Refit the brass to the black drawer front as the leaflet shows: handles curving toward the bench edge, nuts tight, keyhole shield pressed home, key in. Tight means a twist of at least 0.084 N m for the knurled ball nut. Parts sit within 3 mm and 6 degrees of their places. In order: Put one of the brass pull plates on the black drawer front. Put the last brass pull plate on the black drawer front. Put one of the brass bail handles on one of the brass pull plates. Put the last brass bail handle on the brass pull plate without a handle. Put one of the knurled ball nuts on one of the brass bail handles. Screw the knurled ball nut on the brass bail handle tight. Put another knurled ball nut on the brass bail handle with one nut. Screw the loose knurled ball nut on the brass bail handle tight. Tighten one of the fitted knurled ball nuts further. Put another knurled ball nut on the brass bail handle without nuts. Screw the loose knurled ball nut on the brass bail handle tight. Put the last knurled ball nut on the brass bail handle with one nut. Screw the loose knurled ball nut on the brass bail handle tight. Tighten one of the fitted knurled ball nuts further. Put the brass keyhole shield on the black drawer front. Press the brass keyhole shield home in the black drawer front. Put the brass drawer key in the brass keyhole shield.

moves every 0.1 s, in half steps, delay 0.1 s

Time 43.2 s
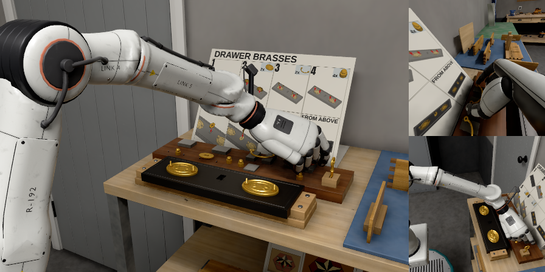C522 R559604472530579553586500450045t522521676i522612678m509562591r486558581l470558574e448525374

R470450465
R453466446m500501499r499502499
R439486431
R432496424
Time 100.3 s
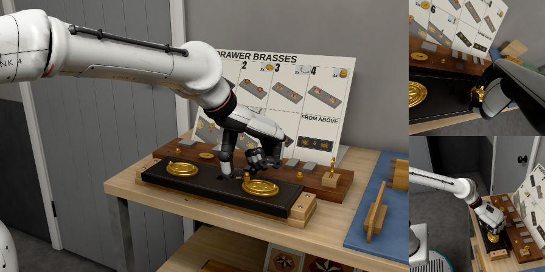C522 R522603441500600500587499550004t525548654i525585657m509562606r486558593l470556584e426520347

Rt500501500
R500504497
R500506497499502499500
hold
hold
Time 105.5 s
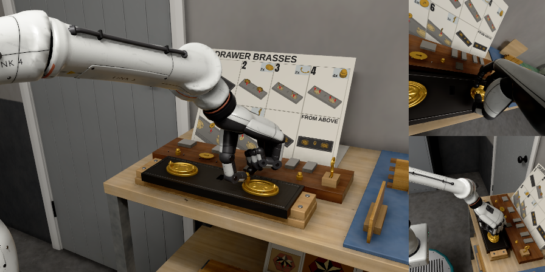C522 R522604441501600500587499549000t513551654i537580657m509563602r486559590l469558581e426520347

Rt501506499i499495499
Rt505507499i496494498
Rt505506499i495494498
Rt505503500i497496499
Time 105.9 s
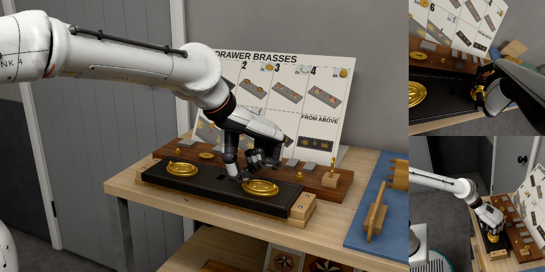C522 R522604441501600500587499549000t514556655i536576657m509563602r486559590l469558581e426520347

Ri497496498
Rt506502498i496497497
Rt507502498i495497497
Rt508502498i495497497
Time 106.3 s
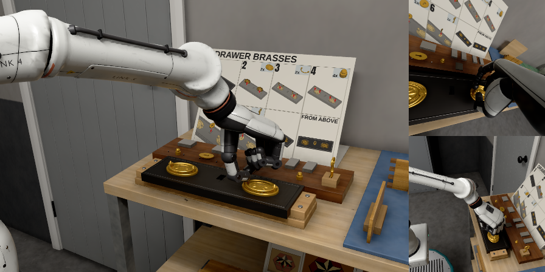C522 R522604440501600500587499549000t517554655i533578658m509563602r486559590l469558581e426520347

Rt508503498i496496497
Rt507504497i496496497
Rt507504497i497496498
hold
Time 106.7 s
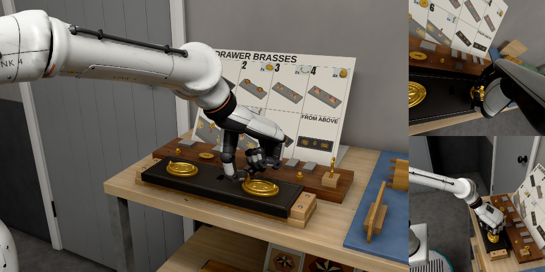C522 R522604440501600500587499549000t523552655i526579657m509563602r486559590l469558581e426520347

Rt502498499i499502500
Rt501495499i499505500
Rt499495500i500505500
Rt494498500i505502500
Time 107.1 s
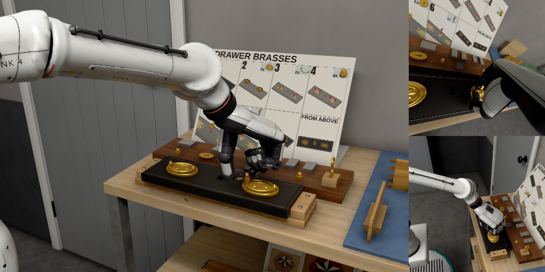C522 R522604440501600500587499549005t525548654i525583657m509563602r486559590l469558581e426520347

Rt490502500i510498500
Rt488506500i511495500
Rt492506500i507494500
Rt498506500i501494499
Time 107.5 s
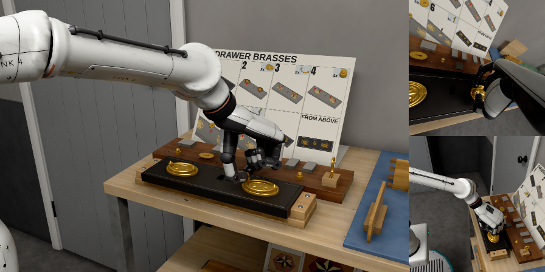C522 R522604441501600500587499549000t512552654i538579657m509563602r486559590l469558581e426520347

Rt503506499i497494498
Rt506507499i496494498
Rt505504500
Rt505503499i496496498
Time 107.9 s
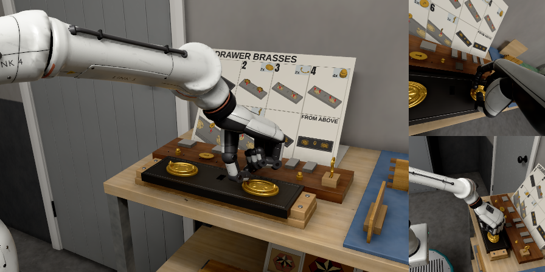C522 R522604441501600500587499549000t514556655i536576657m509563602r486559590l469558581e426520347

Rt506502499i496497498
Rt507502498i496497497
Rt507503498i495497497
Rt507503497i495497497
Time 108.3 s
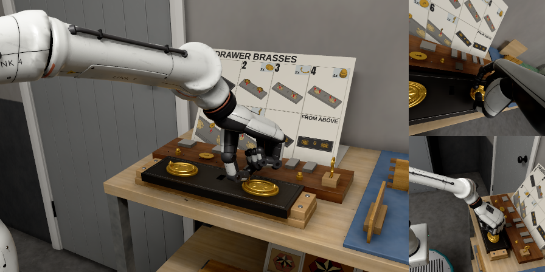C522 R522604440501600500587499549000t518553655i532579657m509563602r486559590l469558581e426520347

Rt507503497i495496497
Rt507504497i497496498
hold
Rt503499499i499501500
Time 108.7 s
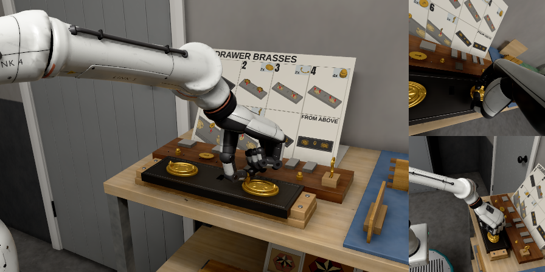C522 R522604440501600500587499549000t524551655i526579657m509563602r486559590l469558581e426520347

Rt502496499i499504500
Ri499505500
Rt497497500i503504500
Rt491500500i508500500
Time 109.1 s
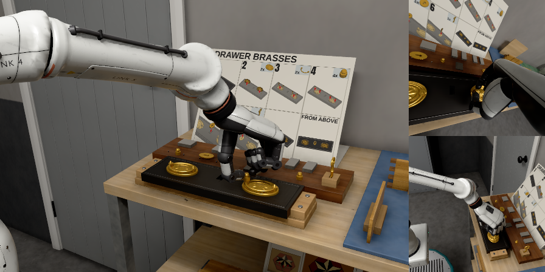C522 R522604440501600500587499549005t525548654i526584657m509563602r486559590l469558581e426520347

Rt487504500i511496500
Rt489506500i509494500
Rt496506500i504494500
Rt502506500i499494499
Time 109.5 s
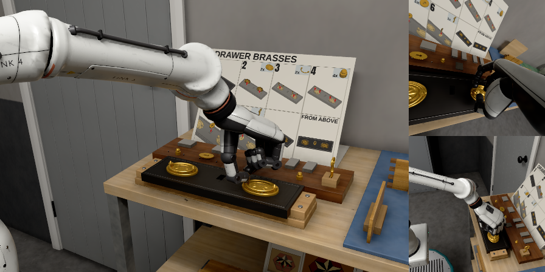C522 R522604441501600500587499549000t511553654i538578657m509563602r486559590l469558581e426520347

Rt505507499i495494498
Rt506505499
Rt505503499
Rt506503499i497496498
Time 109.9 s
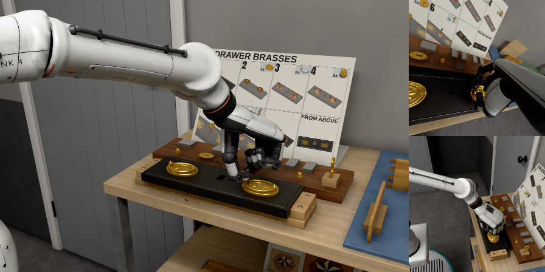C522 R522604440501600500587499549000t514556655i535577657m509563602r486559590l469558581e426520347

Rt506502499i496497498
Rt508502498i496497497
Rt508503498i495497497
Rt508503497i496496497
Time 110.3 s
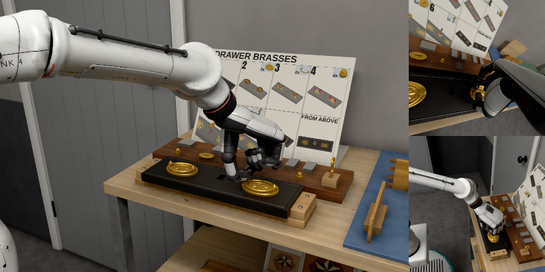C522 R522604440501600500587499549000t519553655i531579658m509563602r486559590l469558581e426520347

Rt507504497i496496497
Rt506504498i498496498
Rt504500500i499500500
Rt503497500i499503500
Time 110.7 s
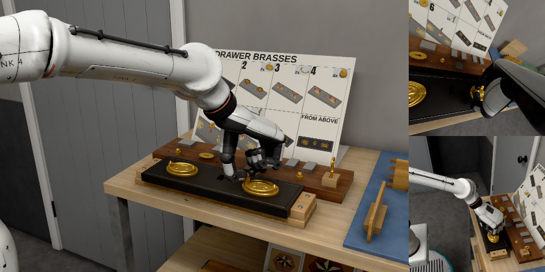C522 R522604440501600500587499549000t524552655i526580657m509563602r486559590l469558581e426520347

Rt502495500i499505500
Rt498496500i501504500
Rt493499500i506501500
Rt488503500i510497500
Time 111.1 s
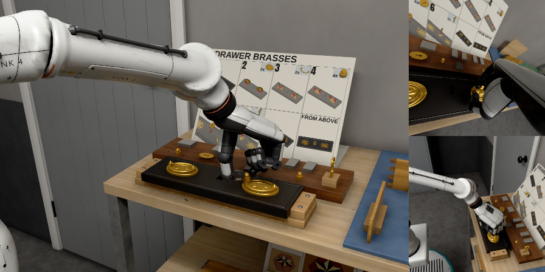C522 R522604441501600500587499549005t523547655i528584657m509563602r486559590l469558581e426520347

Rt489506500i511495500
Rt493506499i506494499
Rt499506499i500494499
Rt504506499i496494499
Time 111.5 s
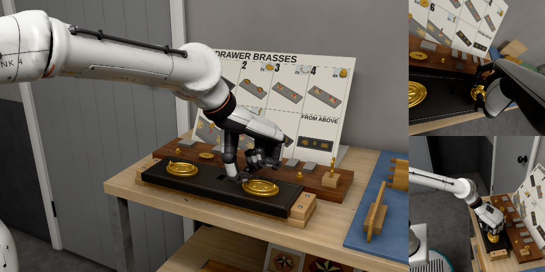C522 R522604441501600500587499549000t512554654i538577656m509563602r486559590l469558581e426520347

Rt506506499i496494499
Rt505503499i497496498
hold
Rt506503498i497497497
